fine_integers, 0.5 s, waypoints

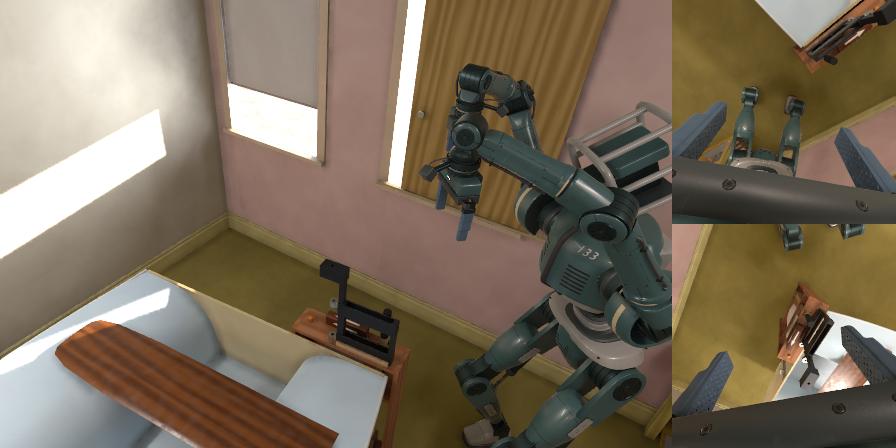R 338 -244 1301, 0 0 -100, 0 100 0, 110. L 460 5 1284, 0 0 -100, 0 -100 0, 110. Base. Camera 895 799 1873, -18 -80 -58, -98 19 4
33801,-24391,130129,-7,-31407,4,11000,45975,503,128379,31400,-1,3,11000,0,0,0

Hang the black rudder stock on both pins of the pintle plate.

33786,-24364,130172,-11,-31410,-2,11000,45940,530,128380,31404,-3,3,11000,857,-8949,1309
